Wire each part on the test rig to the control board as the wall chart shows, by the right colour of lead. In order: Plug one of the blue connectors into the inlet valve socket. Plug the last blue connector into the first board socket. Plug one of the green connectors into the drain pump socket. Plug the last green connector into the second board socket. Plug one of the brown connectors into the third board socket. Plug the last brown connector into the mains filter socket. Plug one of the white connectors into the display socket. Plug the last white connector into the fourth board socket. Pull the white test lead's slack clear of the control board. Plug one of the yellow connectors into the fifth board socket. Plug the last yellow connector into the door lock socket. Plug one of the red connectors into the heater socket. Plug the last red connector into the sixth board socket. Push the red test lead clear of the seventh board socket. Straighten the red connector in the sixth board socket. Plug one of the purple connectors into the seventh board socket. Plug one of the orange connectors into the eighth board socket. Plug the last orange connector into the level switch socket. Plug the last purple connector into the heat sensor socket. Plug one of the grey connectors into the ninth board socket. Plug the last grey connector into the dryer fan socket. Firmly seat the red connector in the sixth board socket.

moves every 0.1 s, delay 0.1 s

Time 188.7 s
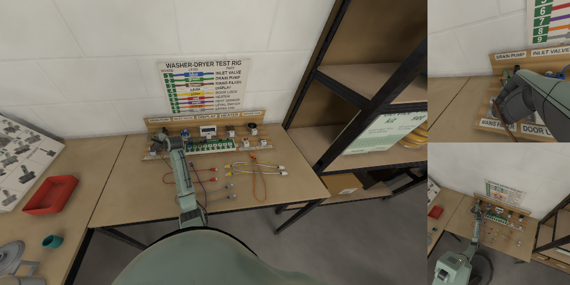C546 R408656392430571494497505600000t519544648i521570649m508554575r487552567e478654292 E483546

R499503500t502517494i503484494
Rt502518493i503482493
Rt502521492i503479492
Rt503523491i504477491
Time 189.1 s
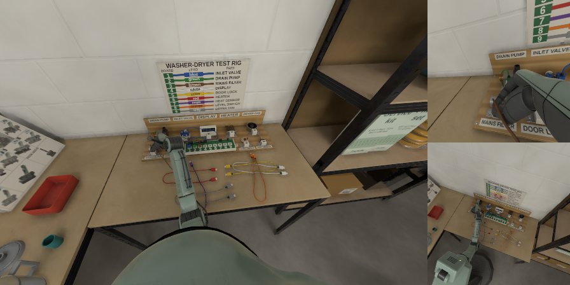C546 R408656393430571494497505600000t520545648i522570649m508554576r487552567e478654292 E483546

hold
hold
R499501502496500497500
R498501503492500495500
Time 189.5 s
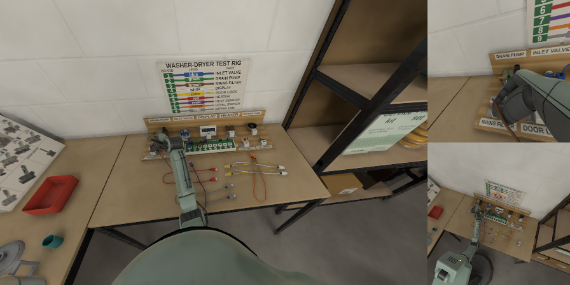C546 R408656393430571494497506600000t520545648i524570650m508554576r487552567e478653293 E483546

R497503502t502519493i501480492m500500499
R499504501t502516494i501483494
R500507500t502519493i502481493
R499509499t502522492i503478492
